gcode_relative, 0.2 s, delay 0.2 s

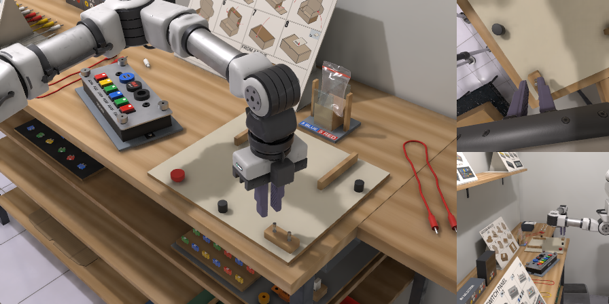R 545 -372 73, 0 2 -100, 94 -33 -1, 16. Base. Camera -36 -823 736, 59 54 -60, 66 -75 -4

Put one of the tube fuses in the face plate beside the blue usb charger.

G4 P0
